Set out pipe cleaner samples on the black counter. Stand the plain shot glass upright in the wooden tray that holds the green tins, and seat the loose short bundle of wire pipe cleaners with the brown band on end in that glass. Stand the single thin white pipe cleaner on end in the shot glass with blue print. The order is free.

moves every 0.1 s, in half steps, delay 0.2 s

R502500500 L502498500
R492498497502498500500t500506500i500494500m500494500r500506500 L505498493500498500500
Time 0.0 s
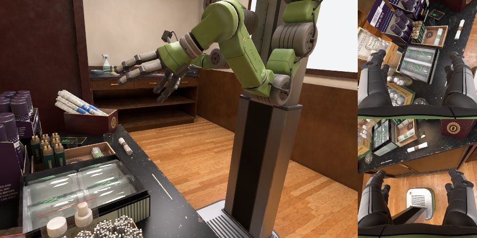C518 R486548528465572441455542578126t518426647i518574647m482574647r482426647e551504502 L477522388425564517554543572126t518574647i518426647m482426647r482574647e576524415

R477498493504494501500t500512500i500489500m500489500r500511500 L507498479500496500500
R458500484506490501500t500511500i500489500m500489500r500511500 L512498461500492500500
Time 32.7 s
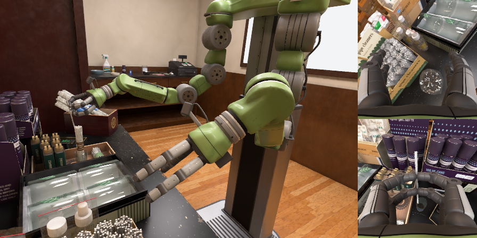C518 R392561448430534437432495573000t518492630i518507630m482506631r482494631e511549506 L495558336424564488522543587126t518574647i518426647m482426647r482574647e577557401

Rt500502499i500496498m500495498r500505498
R502500498498500500500i500497498m500496498r500504498
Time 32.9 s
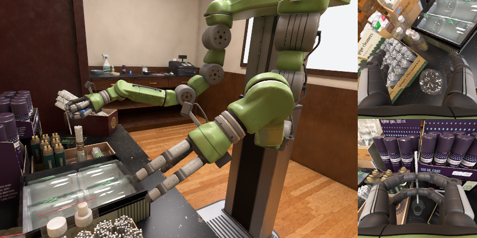C518 R389564449428530438434498575000t518492630i518507630m482506631r482494631e510550506 L495558336424564488522543587126t518574647i518426647m482426647r482574647e577557401

hold
R502500500500500500500
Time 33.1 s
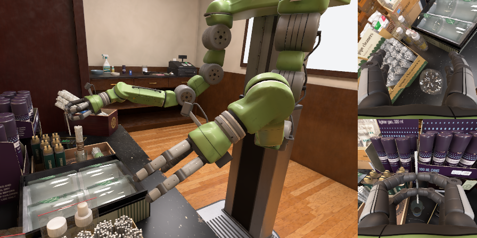C518 R388565450426528439436499577000t518492630i518507630m482506631r482494631e510550506 L495558336424564488522543587126t518574647i518426647m482426647r482574647e577557401

R502500500
R505510497
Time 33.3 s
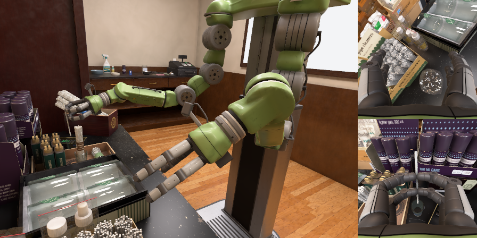C518 R388565450427528438436500577000t518492630i518507630m482506631r482494631e510550506 L495558336424564488522543587126t518574647i518426647m482426647r482574647e577557401

R503522492
R501532492
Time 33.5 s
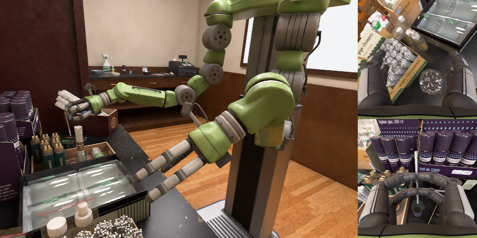C518 R388565450426528438436499577000t518492630i518507630m482506631r482494631e510550506 L495558336424564488522543587126t518574647i518426647m482426647r482574647e577557401

R497538495498498502500
R495544495
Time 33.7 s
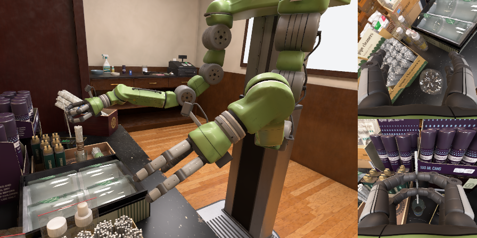C518 R388568449427528438436499576000t518492630i518507630m482506631r482494631e510551505 L495558336424564488522543587126t518574647i518426647m482426647r482574647e577557401

R494542497500500500500
R496534497
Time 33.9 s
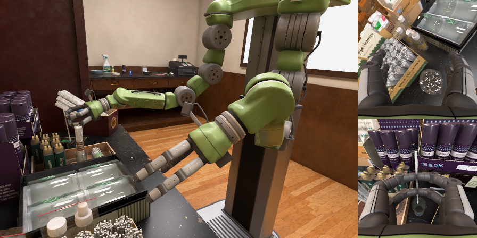C518 R388572448427528438435499576000t518492630i518507630m482506631r482494631e509552505 L495558336424564488522543587126t518574647i518426647m482426647r482574647e577557401

R498524498
R500520498
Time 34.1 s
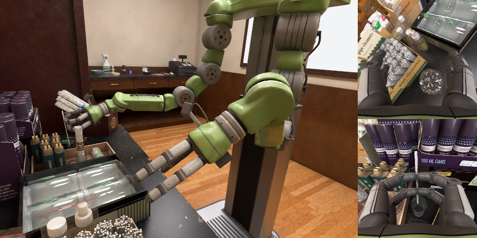C518 R387577447427528438435500576000t518492630i518507630m482506631r482494631e508552505 L495558336424564488522543587126t518574647i518426647m482426647r482574647e577557401

R500514498
R500506500
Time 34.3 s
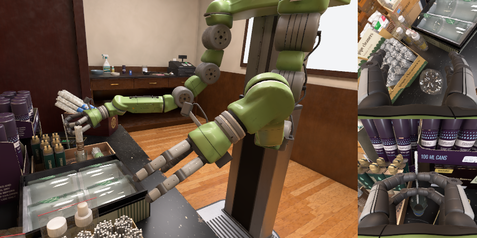C518 R387580447427528438435500576000t518492630i518507630m482506631r482494631e507552505 L495558336424564488522543587126t518574647i518426647m482426647r482574647e577557401

hold
hold
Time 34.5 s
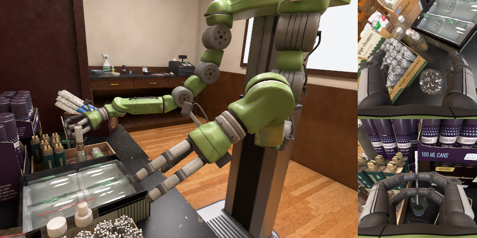C518 R386582447427528438435499576000t518492630i518507630m482506631r482494631e507552504 L495558336424564488522543587126t518574647i518426647m482426647r482574647e577557401

hold
hold
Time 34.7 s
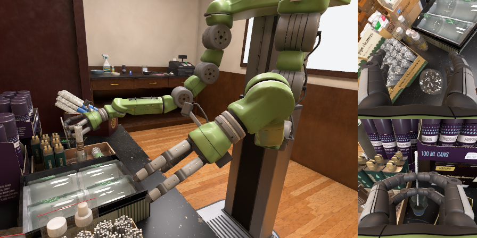C518 R386582447427528438435500576000t518492630i518507630m482506631r482494631e506552504 L495558336424564488522543587126t518574647i518426647m482426647r482574647e577557401

hold
R502498500
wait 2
Rt500501499i500498499m500497498r500503498
Rt500501500i500499500m500499500r500501500
Rt500499500i500501500m500501500r500499500
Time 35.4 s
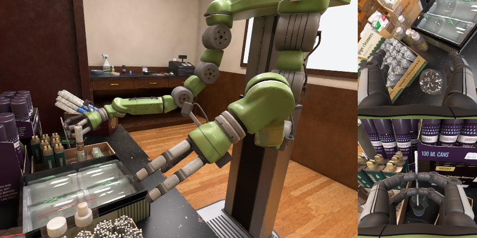C518 R386582447427528438435499576000t518492630i518507630m482506631r482494631e506552504 L495558336424564488522543587126t518574647i518426647m482426647r482574647e577557401

Rt500494500i500506500m500507500r500493500
Rt500491501i500509500m500509499r500491499
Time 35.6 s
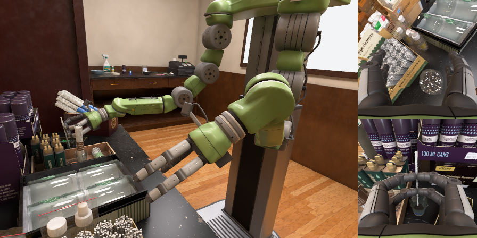C518 R386582447427528438435499576000t518492630i518507630m482506631r482494631e506552504 L495558336424564488522543587126t518574647i518426647m482426647r482574647e577557401

Rt500493500
Rt500497500
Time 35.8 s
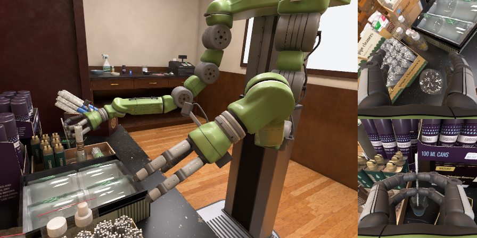C518 R386582447427528438435499576002t518491630i518508630m482508631r482492631e506552504 L495558336424564488522543587126t518574647i518426647m482426647r482574647e577557401

hold
Rm500501500
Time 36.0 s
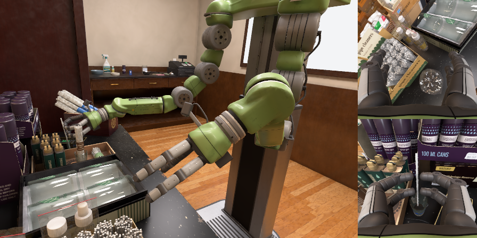C518 R386582447427528438435499576014t518485631i518514630m482514631r482486631e506552504 L495558336424564488522543587126t518574647i518426647m482426647r482574647e577557401

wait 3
R515494510
R527488522
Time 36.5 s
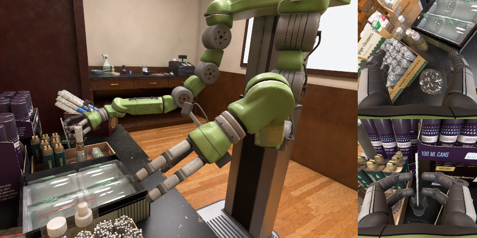C518 R386582447427528438435499576016t518484631i518516631m482516631r482484631e506552504 L495558336424564488522543587126t518574647i518426647m482426647r482574647e577557401

R543480537
R556472547
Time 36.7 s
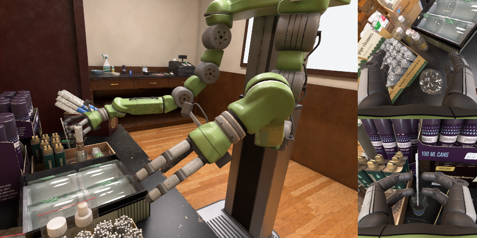C518 R387582447427528438435499576016t518484631i518516631m482516631r482484631e508553505 L495558336424564488522543587126t518574647i518426647m482426647r482574647e577557401

R567464554
R568458559
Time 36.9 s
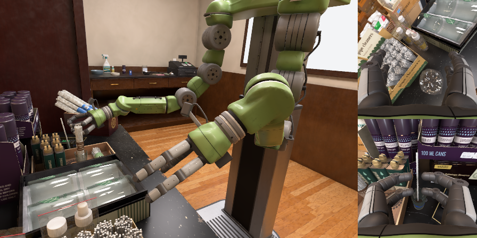C518 R392580451427528438435499576016t518484631i518516631m482516631r482484631e513554507 L495558336424564488522543587126t518574647i518426647m482426647r482574647e577557401

R563456554
R556456547
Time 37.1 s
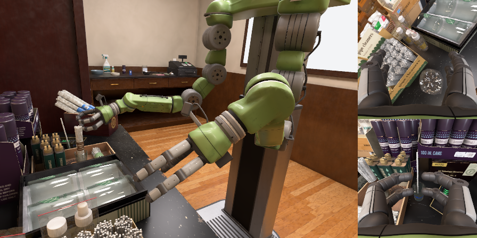C518 R399576457427528438435499576016t518484631i518516631m482516631r482484631e521556510 L495558336424564488522543587126t518574647i518426647m482426647r482574647e577557401

R541464534
R527476524
